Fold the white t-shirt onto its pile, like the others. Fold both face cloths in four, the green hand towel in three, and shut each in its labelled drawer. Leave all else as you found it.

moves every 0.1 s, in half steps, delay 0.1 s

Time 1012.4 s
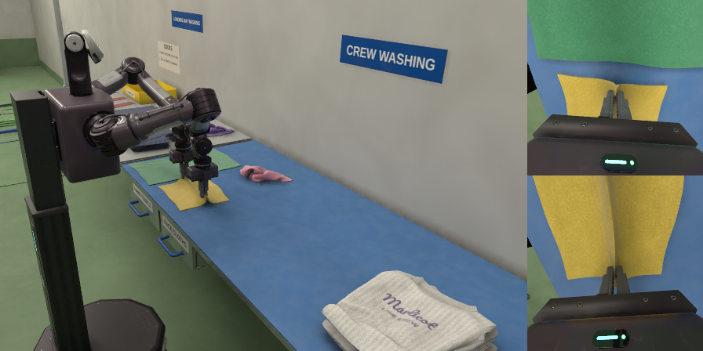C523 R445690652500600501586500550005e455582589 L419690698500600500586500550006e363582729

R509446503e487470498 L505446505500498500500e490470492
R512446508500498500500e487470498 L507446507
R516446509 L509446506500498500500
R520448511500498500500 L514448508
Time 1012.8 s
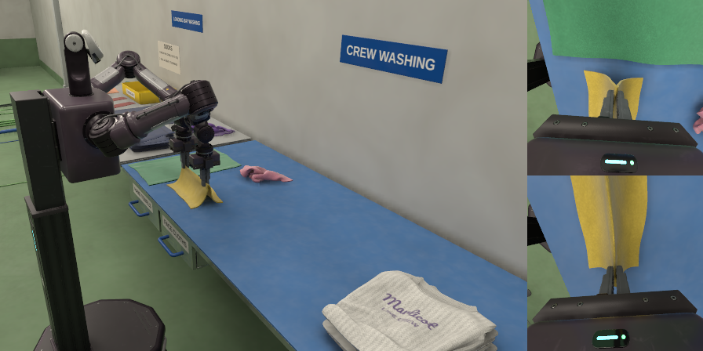C523 R447678653499600500586500552005e452575586 L420678699500600499586501551006e360575728

R522454510498498500500 L516454511502498500500
R523460514 L519460513502496500500
R525466518500498498500 L521466515
R530470519500496498500 L525470518500498502500
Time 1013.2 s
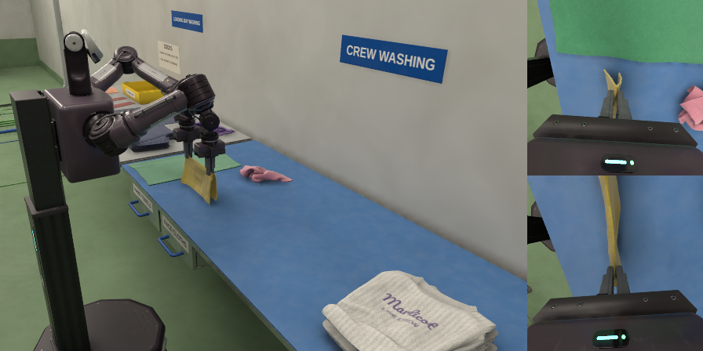C523 R453667657499600500585501553005e450570587 L425667701500600500584500553006e359570726

R536474522 L532474521
R539478524500498500500 L536478522500498500500
R532486521e491494528 L530484521
R523490514 L519492515
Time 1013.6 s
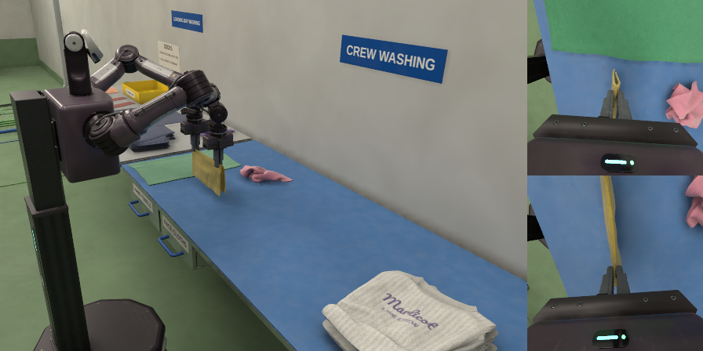C523 R461662661499600500584501555005e449569590 L432662706499600499584501554006e362569723

L507496507
R500496500
hold
L498498500
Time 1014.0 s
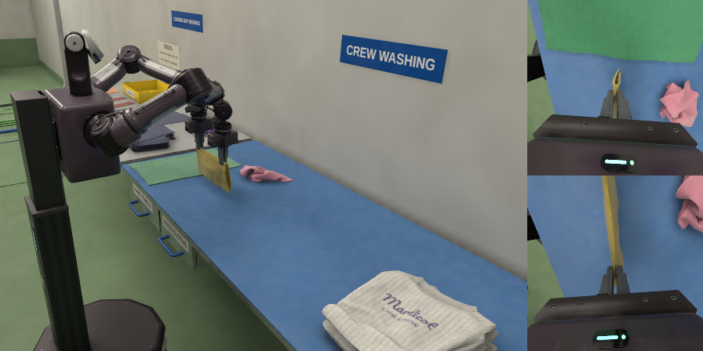C523 R464660664499600500584500555005e448568593 L435661708499600499584501555006e364569721

hold
hold
hold
hold
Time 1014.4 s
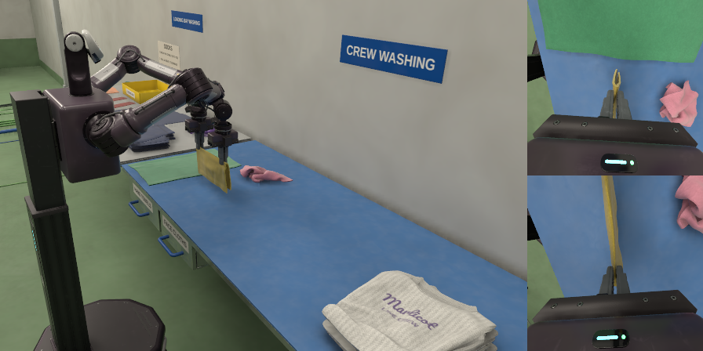C523 R464661664499600500584500555005e448568593 L435661708499600499584501555006e364569721

hold
hold
hold
hold
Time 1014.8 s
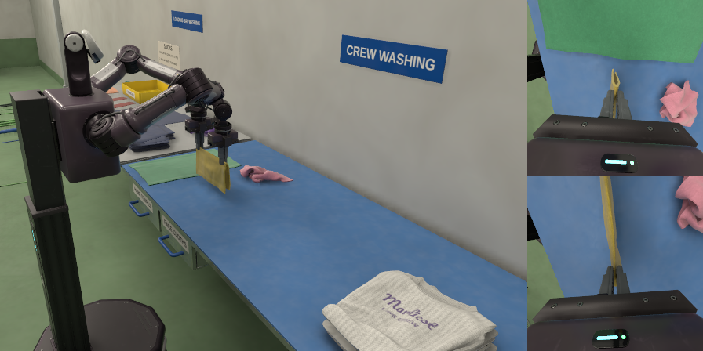C523 R464661664499600500584500555005e448568593 L435661708499600499584501555006e364569721

hold
hold
hold
hold
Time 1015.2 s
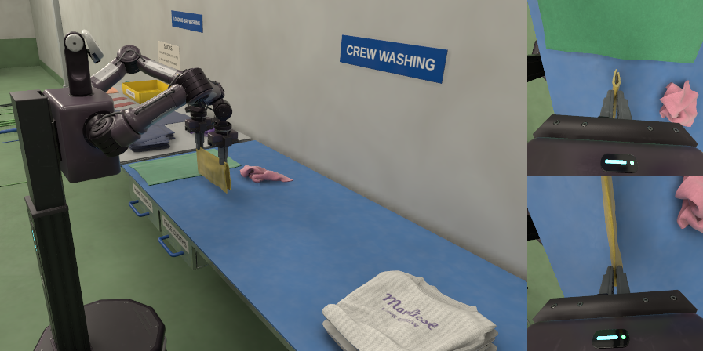C523 R464661664499600500584500555005e448568593 L435661708499600499584501555006e364569721

hold
hold
hold
hold
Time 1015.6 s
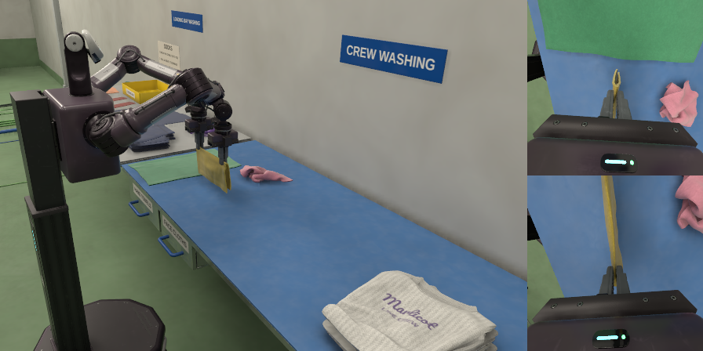C523 R464661664499600500584500555005e448568593 L435661708499600499584501555006e364569721

hold
hold
hold
hold
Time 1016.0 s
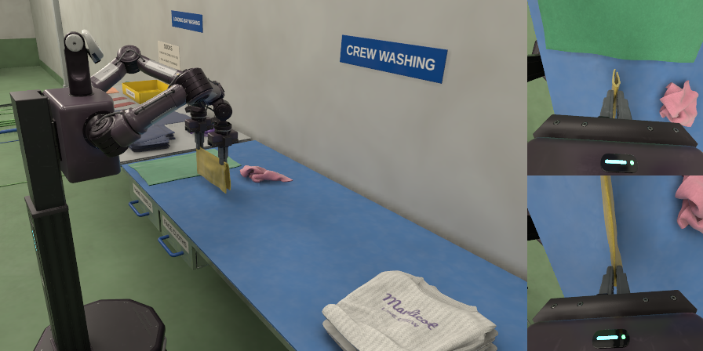C523 R464661664499600500584500555005e448568593 L435661708499600499584501555006e364569721

hold
R495508495501500496500 L493508497504500497500
R490520492503500493500 L489518494505498493500
R484528489506500491500 L484526491506498491500
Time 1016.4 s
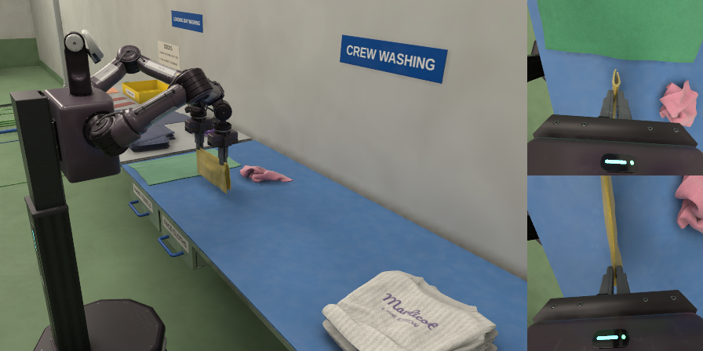C523 R464661663501600500584499555005e448569592 L435661708500600500584500555006e363570722

R480532489508498488500 L480532489508500488500e490506512
R479532485508498488500 L479534485510500488500
R479532483508500488500 L477530486510500488500
R477532484506500489500 L477530484506500489500
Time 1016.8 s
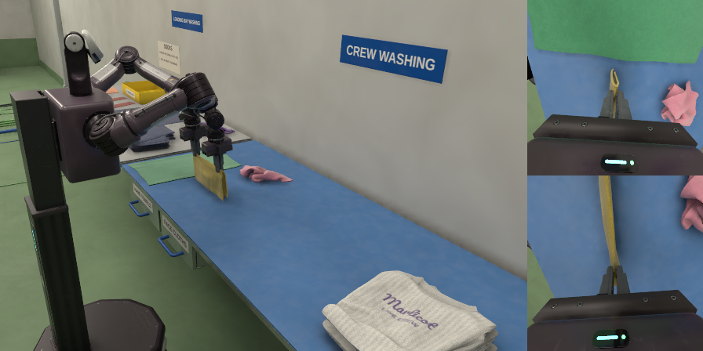C523 R460668661508599506583490555005e450571587 L431668705508599506583490555006e360571725

R475530484506500491500 L475530484505500491500
R475528482505500493500 L473530484505500493500
R475528482505500493500 L473530483507500493500
R472528481505500491500 L473528483507500493500
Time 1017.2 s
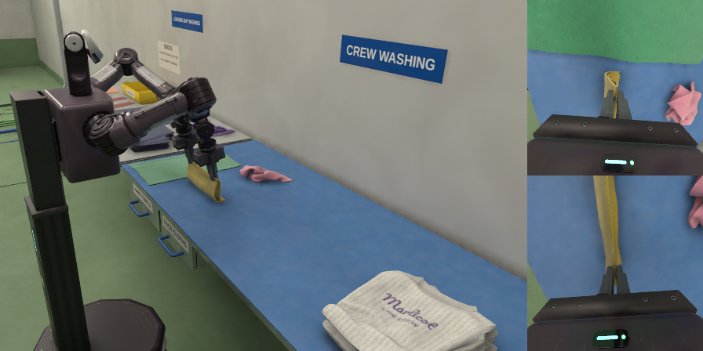C523 R455676657515598510582482554005e452574584 L426675702516598511582481554006e358573728

R472528479505500491500 L472526481505500493500
R472526481507500493500e512528490 L470526481505500493500
R472524481507500493500e513530492 L470526481505500493500
R472524479506500491500 L472524481506500491500
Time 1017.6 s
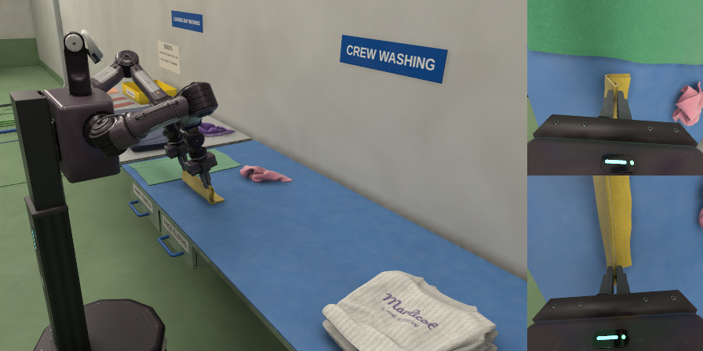C523 R448683653521596515581474553005e454579582 L419683697522596515580473553006e359576729

R472524479506500489500 L472524481506500491500
R470524481506500489500 L470524481506500491500e515508493
R470522481506500489500 L468522481508500488500
R470520479506500491500e508524509 L468520479508500488500
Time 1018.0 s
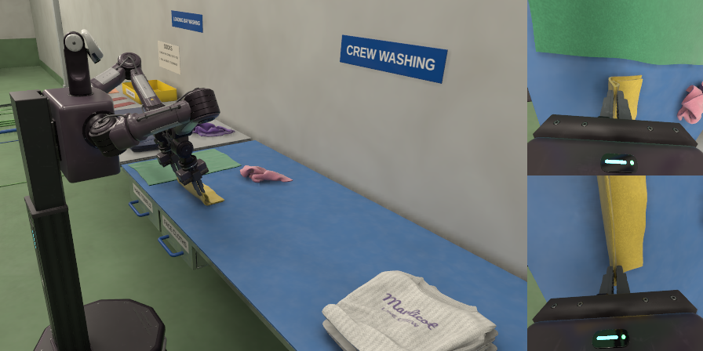C523 R443688649528594519578466552005e455581583 L414688693528594519578466552006e361578729

R470518477508500488500e510536510 L470518479508500490500
R470518477508500486500e506532525 L470518479508500488500
R470516479508500486500 L470516481510500488500
R475510484506500489500 L473510484508500490500
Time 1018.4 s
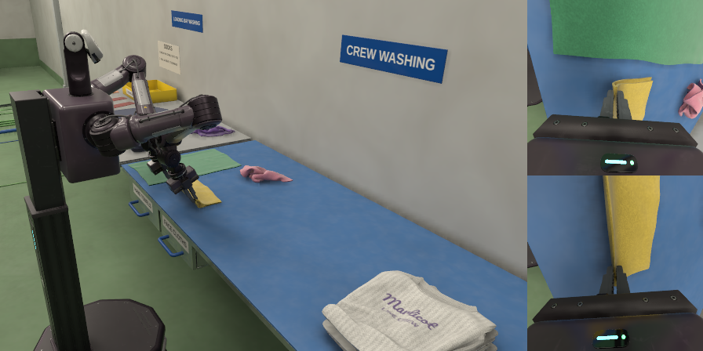C523 R436692645536590525575456550005e457587587 L408692689536590525575456550006e367580725

R482504489505500493500 L480506489505500493500
R491502494 L489502494
hold
hold
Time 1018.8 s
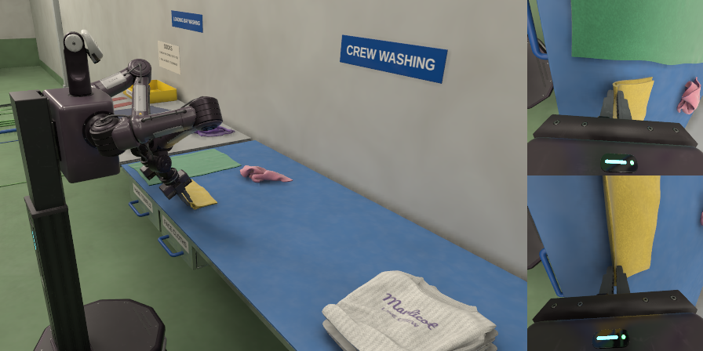C523 R433694642541587528572451548005e457590592 L404694686541587528572450548006e373583721

hold
R498498498502500498520 L498500500502500500519
hold
hold
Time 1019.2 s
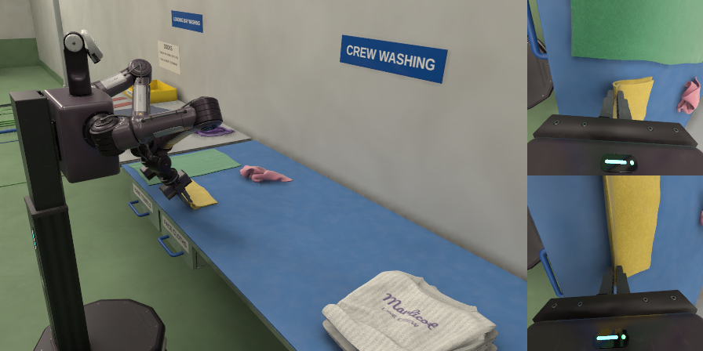C523 R433694642541587529572450548005e457590592 L404694686541586529572450547006e373583720

hold
hold
hold
hold
hold
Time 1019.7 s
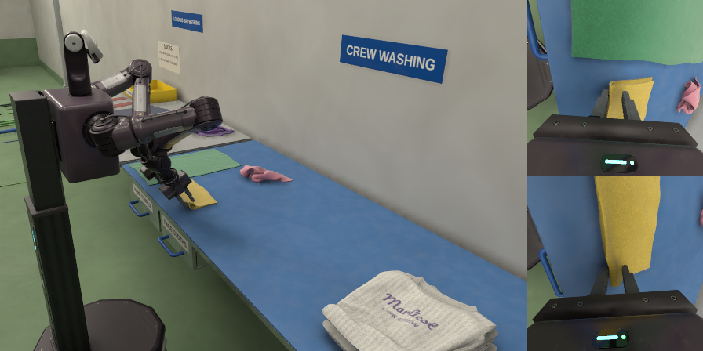C523 R433694642541586529572450548025e456590593 L404694686541586529572450547025e373583720

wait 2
R493494497500502500500 L493494495
R484488493 L486488490
R480478489497500505500 L482480489497500505500
R482470491492500512500 L484472491490500512500
